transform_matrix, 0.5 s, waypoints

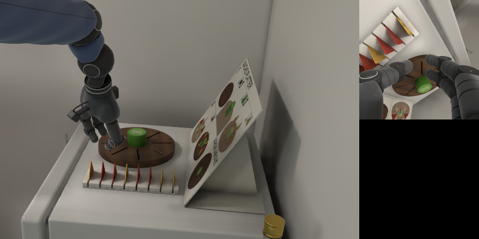R 621 -50 103, -3 43 -90, -74 60 31, 23, tips 0 -23 176, 15 20 178, -15 23 178. Camera 839 -1066 607, -3 92 -39, 100 6 6
matrix: -0.677 -0.735 -0.031 0.621 -0.674 0.603 0.426 -0.050 -0.294 0.310 -0.904 0.103; gripper: 0.023; thumb: 0.000 -0.023 0.176; index: 0.015 0.020 0.178; middle: -0.015 0.023 0.178

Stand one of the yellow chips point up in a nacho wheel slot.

matrix: -0.684 -0.728 -0.049 0.603 -0.639 0.565 0.522 -0.089 -0.353 0.388 -0.852 0.092; gripper: 0.007; thumb: 0.000 -0.015 0.177; index: 0.015 0.013 0.178; middle: -0.015 0.015 0.178
